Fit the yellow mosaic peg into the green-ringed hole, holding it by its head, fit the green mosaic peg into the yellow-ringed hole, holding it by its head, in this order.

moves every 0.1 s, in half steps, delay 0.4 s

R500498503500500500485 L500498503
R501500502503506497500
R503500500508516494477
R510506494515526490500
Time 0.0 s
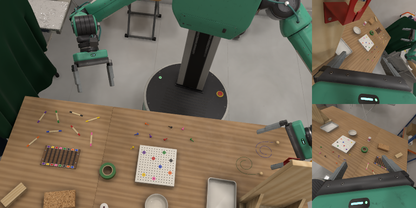C560 R463726393520560423416470455110e432753504 L601720340420559492460457581110e693734410

R518516487520536486485
R530528477521544485500
R542538470520550483485e539524413
R550548463518552485500e549526409
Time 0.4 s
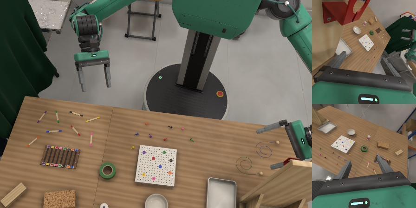C560 R463727393515564424411476462081e432753501 L601720340420559492460457581110e693734410

R555556460517550486486e534506422
R555562457514550488500e515482430
R555566457512548490485e510474431
R553568458509548489500e516476432
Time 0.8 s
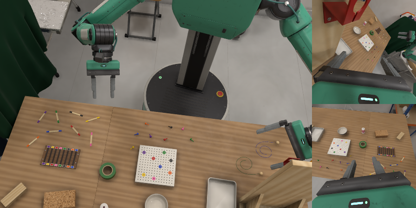C560 R471735386498574433401491493051e439757484 L601720340420559492460457581110e693734409

R551570458508548491500e522476430
R549574459506550492500e526478431
R546578462505550493500e532478432
R537574469503548495500e532480439
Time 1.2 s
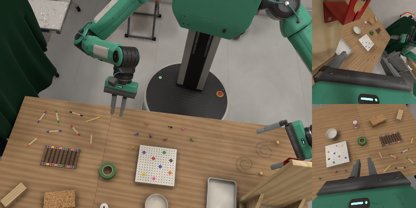C560 R483749377482580444404497528022e443752470 L601720340420559492460457581110e693734410

R528570474502546496500e532482445
R519560482500540497500e528486456
R511550488500532500500e523490468
R505540493500520500500e513490478
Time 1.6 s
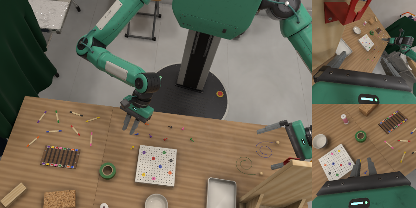C560 R493766368467584456420499560022e449748456 L601720340420559492460457581110e693734410

R502530496e502492490
R498518501499502498500e497494497
hold
R498500501
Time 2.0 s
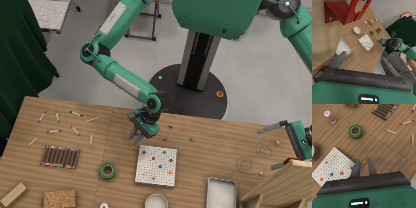C560 R496777364457584466436499577022e453745449 L601720340420559492460457581110e693734410

R498498501
hold
hold
hold
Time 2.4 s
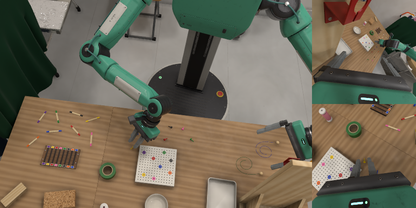C560 R495780364457584466437500578022e453745448 L601720340420559492460457581110e693734410

R498496504
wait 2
R500498503500500500493
R500502503
R498506501
R498510501500502500500e500496497
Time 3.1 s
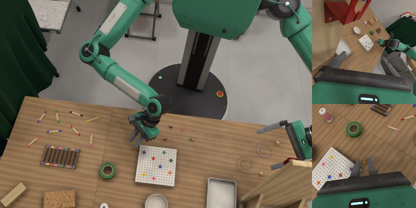C560 R495779364458584466437500578022e453745449 L601720340420559492460457581110e693734410

R500510503e499492496
R498510501500502500500e499494496
R498510501e500496497
R498510501500502500500e502496496
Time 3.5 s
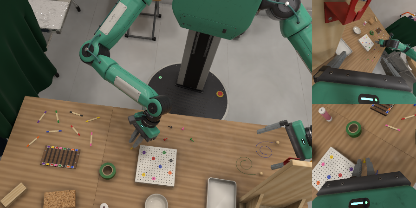C560 R495780364457584466437500578015e453744449 L601720340420559492460457581110e693734410

R500510503e502496496
R501510502e499494496
R500508500e498490494
R498508501e496488493
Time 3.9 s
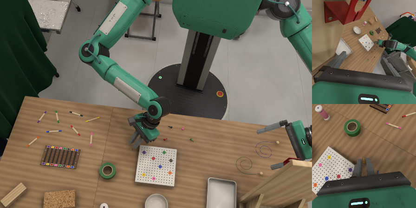C560 R495783364457584466438500579015e452743448 L601720340420559492460457581110e693734410

R498510501e495488494
R498510501e496486493
R500510503e498488494
R500508503e498488494
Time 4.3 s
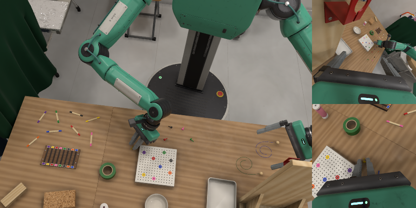C560 R496785364457584467439499579015e452741447 L601720340420559492460457581110e693734410

R500508500e499488493
R498498501e503504500
hold
hold
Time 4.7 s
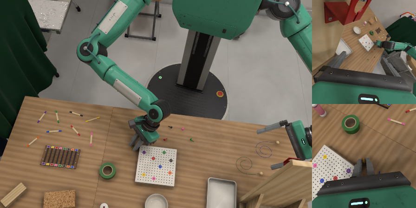C560 R495787364456584467439500579015e451739446 L601720340420559492460457581110e693734410

hold
hold
hold
R500498503499500498493
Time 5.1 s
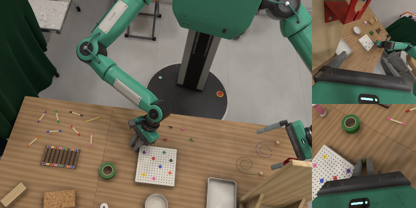C560 R495787364457584467439499579015e451739446 L601721340420559492460457581110e693734410

hold
hold
hold
hold
R498498501500502500497
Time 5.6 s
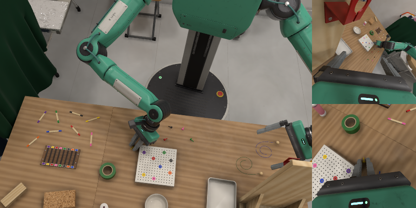C560 R496787364457584466439500579009e451739446 L601720340420559492460457581110e693734410

R498498501500502500506
R498498501500500500500
hold
hold
hold
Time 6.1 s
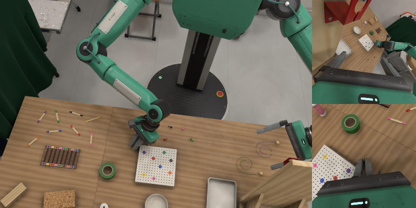C560 R495787364457584467439500579009e451739446 L601720340420559492460457581110e693734410

R501480502498504494500e492482494
R507462502494508484500e482468494
R514452501492514468500e478476505
R523454499488520455500
R533456496491528445500
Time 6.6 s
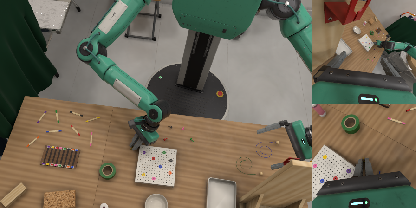C560 R495787364457584467439500579009e450738446 L601720340420559492460457581110e693734410

R542460494493530441500
R550470492496532439500
R555478494498532439500
R559488493504532439500
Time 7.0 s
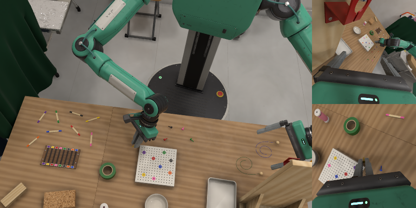C560 R499778363475590465452520585009e447736448 L601720340420559492460457581110e693734410

R559494493508532438500
R556502492514532439500
R552508493517530442500
R543514495518526446500
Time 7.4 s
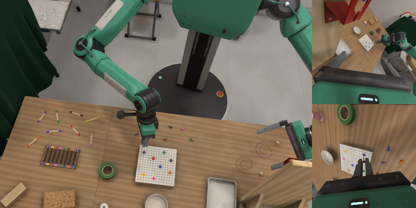C560 R510772362508593465486536592009e449743451 L601720340420559492460457581110e693734410

R533516496519522451500
R522514498518518459500
R513514500514514470500
R507516502510508481500
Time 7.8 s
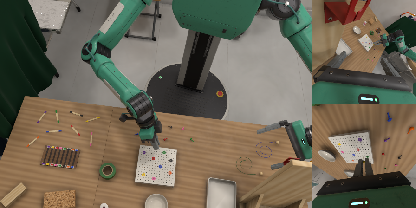C560 R522773360540586470521523595009e455753454 L601720340420559492460457581110e693734410

R504516502505504488500
R501508502502502493500
hold
R500498503
